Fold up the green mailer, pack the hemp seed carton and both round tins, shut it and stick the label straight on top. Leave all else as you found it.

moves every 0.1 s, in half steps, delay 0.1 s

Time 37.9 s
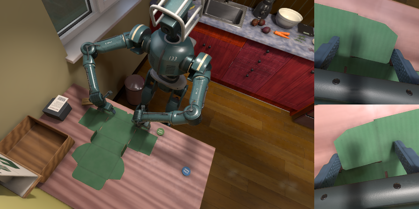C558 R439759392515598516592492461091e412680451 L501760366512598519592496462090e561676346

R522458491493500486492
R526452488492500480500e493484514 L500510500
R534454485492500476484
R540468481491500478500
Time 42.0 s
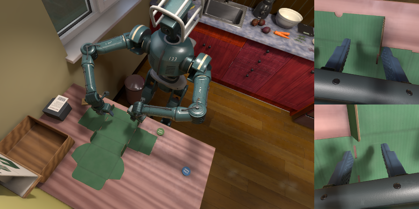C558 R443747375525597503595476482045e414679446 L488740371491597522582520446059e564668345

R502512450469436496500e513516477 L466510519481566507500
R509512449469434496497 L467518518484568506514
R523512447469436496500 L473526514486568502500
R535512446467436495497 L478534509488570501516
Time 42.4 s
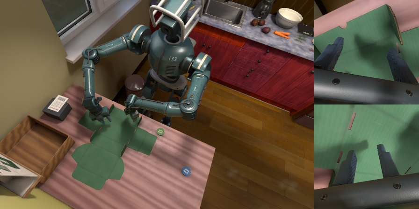C558 R443749364529596493591475533036e418682441 L481742375495599511545512412081e553667349

R542512445464436496500 L482542505491570500500e466522515
R546512445464438496497 L485542504491568500514e468516516
R546512451469442496500 L487540505492562498500
R538510458472450498500 L488534501494554499505
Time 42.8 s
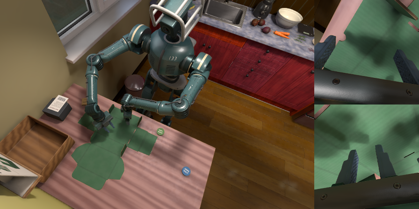C558 R452752351537591484563488576030e424688434 L477750376500600505493505400105e544672352

R525504470480466499500 L491524500496538500500
R517504484489480499500 L496516500497522501500
R508502493494490499500 L497506501498510499500
hold
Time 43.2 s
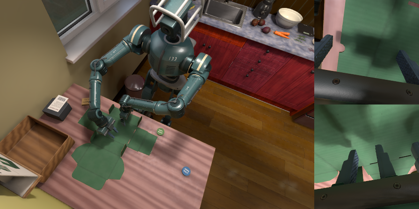C558 R458753344543588482540500592030e429692429 L475756377501600501464501407110e541675355

R500500500 L500500500500500500500
hold
hold
hold
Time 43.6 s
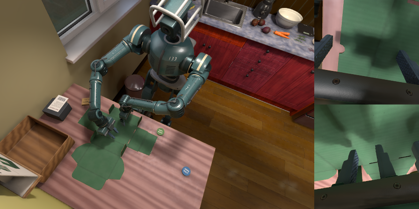C558 R458753344543588481538501592030e429692429 L475756377502600501462501407110e541675355

R500506500 L500502500
R500512500 L500504500
R500522500 L500510500
R500530500 L500514500
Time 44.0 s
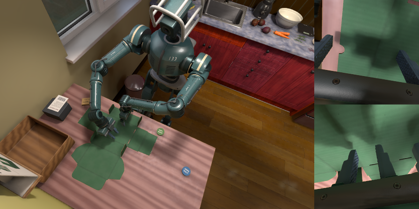C558 R458755344543588481538501592030e429693428 L475756377501600501462501407110e541675355

R498534499e510510494 L500516500
R501530498 L498518499
R498532499 L499526497
L498532495500500500496
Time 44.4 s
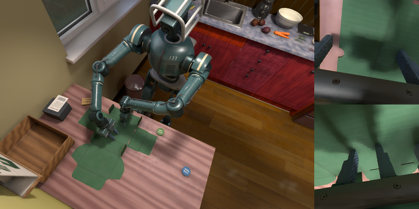C558 R458758344544588480539501592030e431694428 L475760377501600501462501407110e540678355

R500534500 L496522494
L498522495503500499493
L498522495
L498522495505500498494
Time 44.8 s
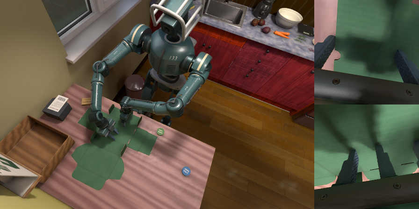C558 R458758344544588480539501592030e431695427 L474762376500600498462498407102e540679356

hold
L497520492508500497493
L496514494522500491500
L496506494539500483500
L497502492550500479500
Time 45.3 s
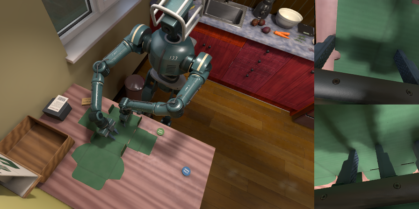C558 R458758344544588480539501592030e431695427 L474760376504600506462507408101e540680356

L497502492550500479490
L498502495533500487500e487520514
L499508497508500497496
L501514503478500509500
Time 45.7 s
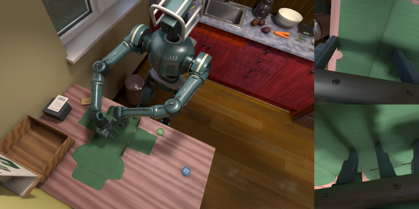C558 R458758344544588480539501592030e431695427 L474757375513595529464532412095e538684358

L502514505458500518495
L505518509457498520500
L506522512464500516500
L503518508480500508500
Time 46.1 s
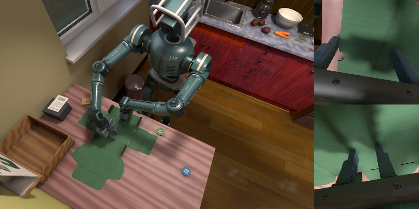C558 R458758344544588481539501592030e431695428 L475760378501600500463500407090e540678355

hold
hold
hold
L497504496500500500500
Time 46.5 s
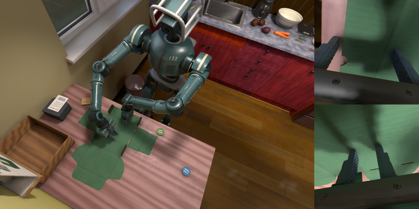C558 R458758344544588481539501592030e431695428 L476761379498600495462494408090e540677356

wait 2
L497504496500500500496
L498504495497500501484
L498504495495500502500
L497500492492500503489e494486504
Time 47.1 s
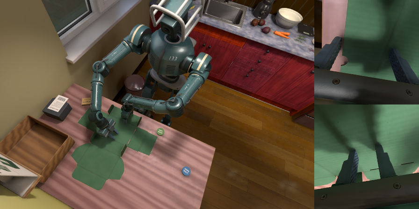C558 R458758344544588481539501592030e431695428 L476761379498600494462493408078e539676356

L498490490489500504500
L495476482487500505491
L494466480487500505500
L489460472486498507486
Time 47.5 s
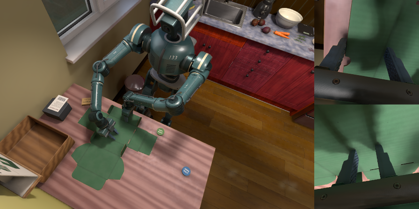C558 R458758344544588480539501592030e431694427 L476758380496599487462487409060e539672356

L489466472488498506500
L487474467491500505480
L489486468497500501500
L487496467503498499480
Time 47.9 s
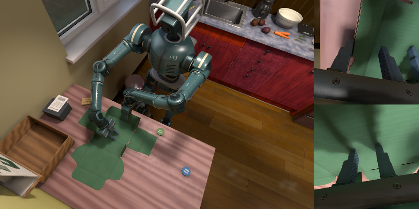C558 R458758344544588480539501592030e431694427 L475750377492598480462479410040e540667356

L487504467508498497500
L489506472514500493475
L492506479520500492500
L496508485521500492500
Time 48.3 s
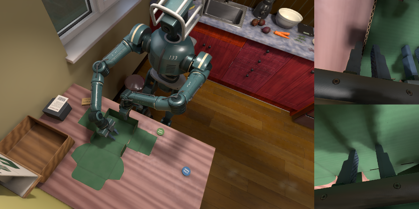C558 R458758344544588480539501592030e431694427 L473749373495599487462486409012e541668355

L497510488517500493500
L498510490512498494500
L499512493506498496500
hold
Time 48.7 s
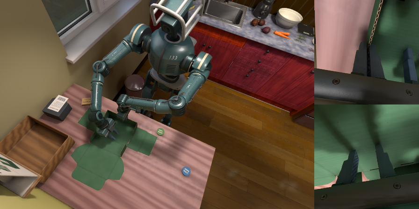C558 R458758344544588480539501592030e431694427 L472749371500600500462500408003e541672354

L500512496503500499500
hold
hold
R496530505502500505504
R487526509502500510516
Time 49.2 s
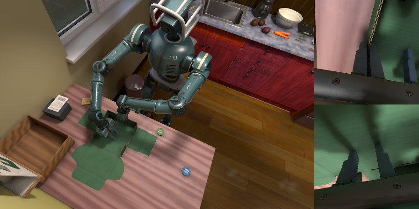C558 R458758344544588480539501592030e431694427 L472749371501600500462501408003e541672354

R473518518504500515500 L500514496
R461510535508502521521 L503514495
R447500541507502528500 L503516495
R446490534506502529520 L503518493
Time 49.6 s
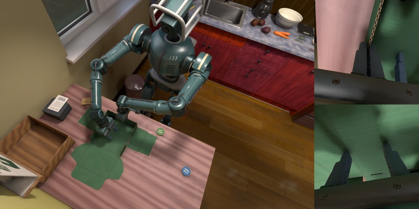C558 R453758347533593481540504592059e428692429 L472749371500600501461502408003e541672354

R455482520505502527500
R455480510503502526519 L503518495498498499500
R450484489500502522500e501472489
R447488468499502521517
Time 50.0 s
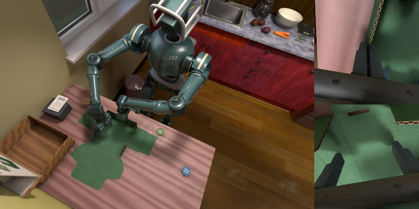C558 R443754351513598483540510591087e423685433 L472749371500600501461501408003e541672354

R445492454497500521500
R444496451496500518509
R447504468498500514500
R451510486498500513500
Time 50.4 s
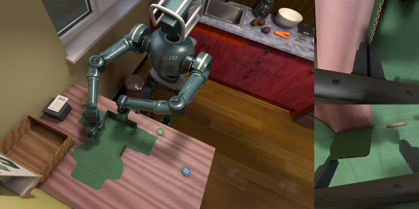C558 R431752342499598481539518590105e428683427 L472749371500600501461501408003e541672354

R461514499500502509500
R473512505
R487508505501500503500
hold
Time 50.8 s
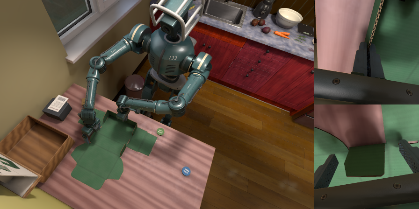C558 R423754343493598481538520590105e429684426 L472749371500600501461501408003e541672354

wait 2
R498504499
hold
R499504497
R498506495
hold
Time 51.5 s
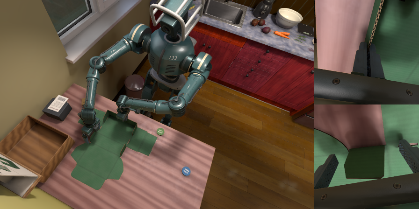C558 R423755343492598481538520590105e429684426 L472749371500600501461501408003e541672354

hold
hold
R503502499
R509502500501502498500
R511502505
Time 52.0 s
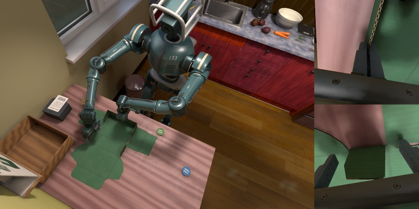C558 R423755342493598481538520590105e430684426 L472749371500600501461501408003e541672354

R511502514503500499497
R508500524505500498500e485488513
R510496529506500496500
R512490530510500494500
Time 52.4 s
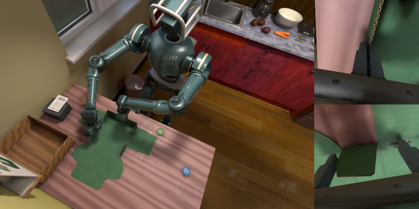C558 R426755345493598483539518590103e427683428 L472749371500600501461501408003e541672354

R515486534513500491500
R515480534515500487500
R517482539516498485500
R517488544516498485500
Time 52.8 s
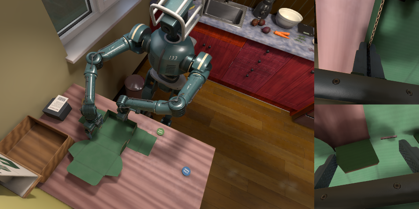C558 R428749350498599488540512591105e424679431 L472749371501600502460502408003e541672354

R518494546518498486496
R519502549518500486500
R516508550517500488500
R515518547515500487488
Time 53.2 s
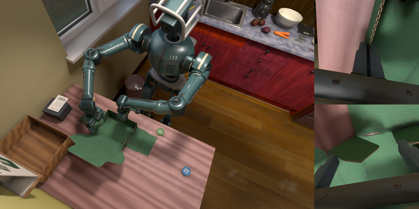C558 R431743357506600493540504592102e421677435 L472749371501600501460502408003e541672354

R513526542514500489475e491504514
R509536533512500493500
R502538523510500494487
R500538518
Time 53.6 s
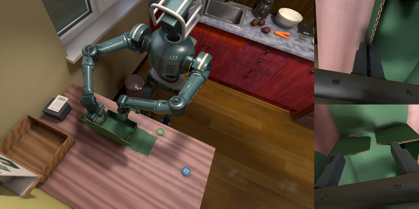C558 R434742364511599495539500592078e417676440 L472749371500600501460501408003e541672354

R497538512508502497500
R497538512
hold
hold
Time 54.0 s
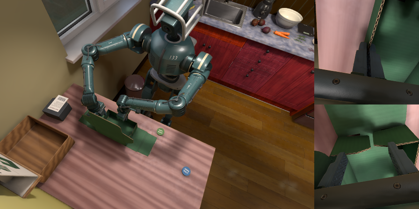C558 R434743365512599493539502592070e416677442 L472749371500600501460501408003e541672354

L499516493
L499514493500496500510
L501512494500498500507
L498502499500500500514
L499488502501502498500
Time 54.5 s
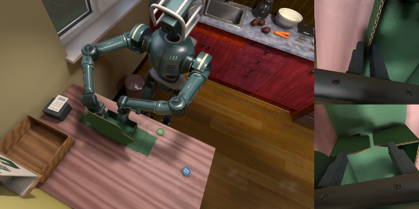C558 R434743365512599493539502592070e416677442 L473750371501600501461501408012e542673354

L502480501501502498520
L511466492500498500500
L519454483500490500512
L535462468502472501500
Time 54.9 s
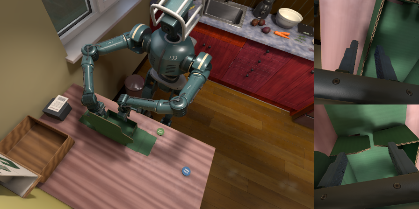C558 R434743365512599493539502592070e416677442 L474745371501600501460501408030e543670353

L550478455504454502511e562476472
L559492446504442502500e571482472
L562500439504436502511e576490475
L562508439504434502500
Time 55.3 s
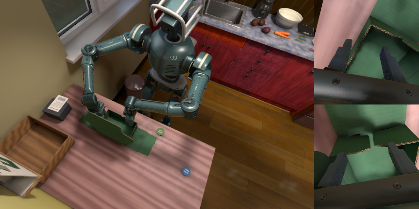C558 R434743365512599493539502592071e416676442 L485738362498600502491502400049e556665347

L559512442504434500514
L550518442503432499500
L542526445502434496517
L537532447502434496500e529508496
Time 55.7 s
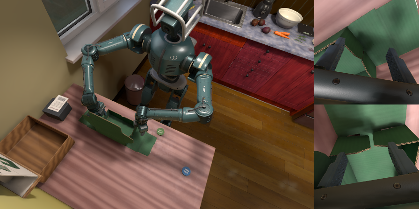C558 R434743365512599493539502592071e416677442 L499740349496600503541504409072e572665343

L531536448500434496517e519504498
L524540454500440496500
L518544458500448496513
L507544466500464496500
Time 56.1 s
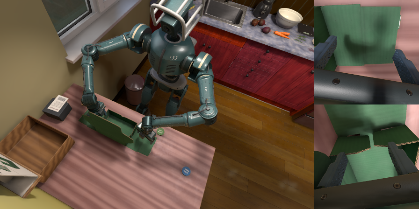C558 R434743365512599493539502592071e416677442 L506748339498600502580503440098e577667343

L499540475500478496504
L494530484499486497500
L494520488
L496512494500498500500
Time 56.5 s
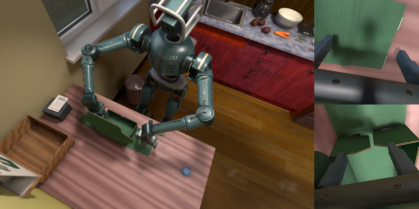C558 R434743365512599493539502592070e416676442 L508756333500600501591500458110e575672343

hold
L496502498
hold
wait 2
L495504497
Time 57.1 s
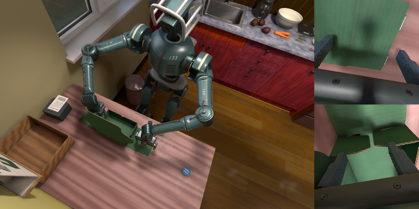C558 R434743365512599493539502592070e416676442 L507757333500600501591500459110e575673343

hold
L495504496
hold
hold
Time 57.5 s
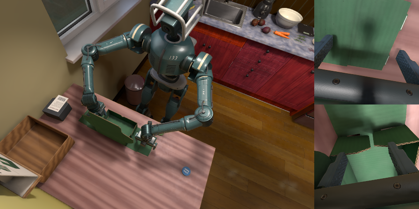C558 R434743365512599493539502592070e416676442 L507757332500600501591500459110e574673343

hold
L496510498
L496518498
L497528496
L497534496
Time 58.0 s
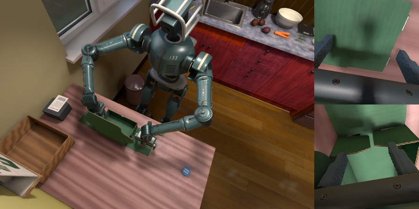C558 R434743365512599493539502592070e416676442 L507759333500600501591500459110e574674343

L496530498
L496524498501500498491
L496524500
L493524501499500497487
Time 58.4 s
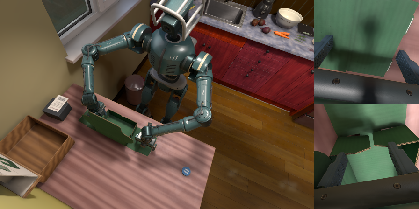C558 R434743365512599493539502592071e416677442 L507762332499600501591502459109e574676343

L496524500
L496524500498500495492
L496518500493500481500e462496506
L496512500487500467500e430488511
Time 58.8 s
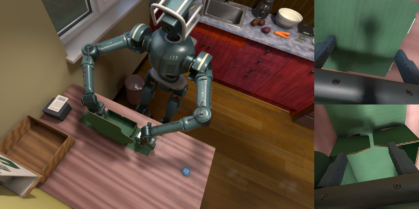C558 R434743365512599493539502592071e416677442 L506762333498600501591502459102e573676343

L496506500481500456500e406488520
L493504501479500448484
L493504501476500444500
L488508503479502452494
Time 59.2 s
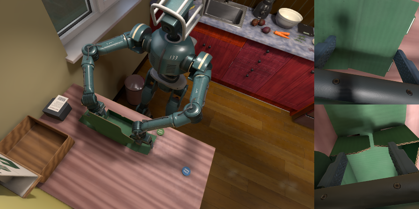C558 R434743365512599493539502592071e416677442 L506757333525596489588473460095e557672347

L493516501493502483500
L499520497508502515503
L504522495520502541500
L506520496525502554500e617498460
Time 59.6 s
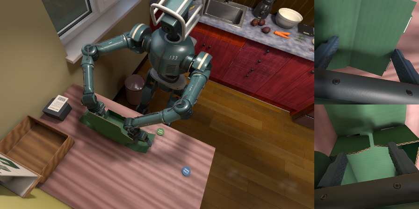C558 R434743365512599493539502592071e416677442 L505756333537591484583460462093e550672349

L510524494525500554496e618510472
L512526493522500546488e601522484
L507520495515500529500
L499508497507500514487
